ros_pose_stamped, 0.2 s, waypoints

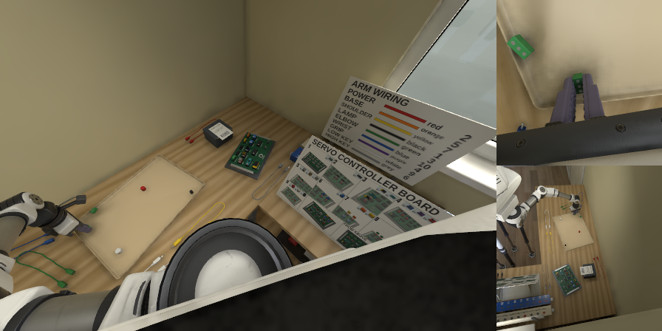R 565 543 26, 0 0 -100, -69 -72 0, 11. Base. Head -15 55. Camera 240 -19 688, 56 -15 -82, -26 -97 0
pose: {position: {x: 0.5652, y: 0.5433, z: 0.0262}, orientation: {x: -0.928, y: 0.373, z: -0.001, w: 0.002}}
gripper: {position: 0.0108}
base: {forward: 0.0000, left: 0.0000, turn_left: 0.000}
head: {pan: -0.262, tilt: 0.959}

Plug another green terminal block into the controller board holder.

pose: {position: {x: 0.5647, y: 0.5437, z: 0.0417}, orientation: {x: -0.928, y: 0.373, z: -0.001, w: 0.002}}
gripper: {position: 0.0000}
base: {forward: 0.0001, left: -0.0001, turn_left: 0.000}
head: {pan: -0.257, tilt: 0.947}
